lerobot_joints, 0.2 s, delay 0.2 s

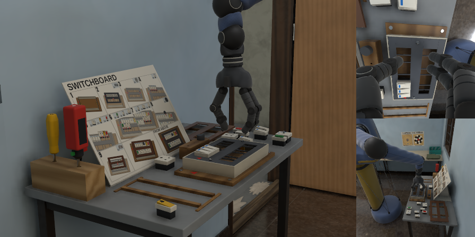R joints 87 50 -117 107 -64 -7 -31, 647 -337 104, -7 1 -100, -99 8 7, 53, tips 0 -38 176, 15 37 178, -15 37 178. Torso joints 815. Camera 137 995 467, 46 -86 -23, -88 -47 -2
{"j1.pos": 87.2, "j2.pos": 50.4, "j3.pos": -116.8, "j4.pos": 106.7, "j5.pos": -64.3, "j6.pos": -6.7, "j7.pos": -31.0, "grip.pos": 35, "thumb_x.pos": 0.0, "thumb_y.pos": -38.5, "thumb_z.pos": 176.4, "index_x.pos": 15.2, "index_y.pos": 37.1, "index_z.pos": 178.0, "middle_x.pos": -15.2, "middle_y.pos": 36.8, "middle_z.pos": 178.2, "t1.pos": 815.1}

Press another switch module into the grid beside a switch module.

{"j1.pos": 87.9, "j2.pos": 57.9, "j3.pos": -118.4, "j4.pos": 104.4, "j5.pos": -62.2, "j6.pos": -6.8, "j7.pos": -40.5, "grip.pos": 35, "thumb_x.pos": 0.0, "thumb_y.pos": -38.5, "thumb_z.pos": 176.3, "index_x.pos": 15.2, "index_y.pos": 37.2, "index_z.pos": 178.0, "middle_x.pos": -15.2, "middle_y.pos": 36.9, "middle_z.pos": 178.2, "t1.pos": 811.4}
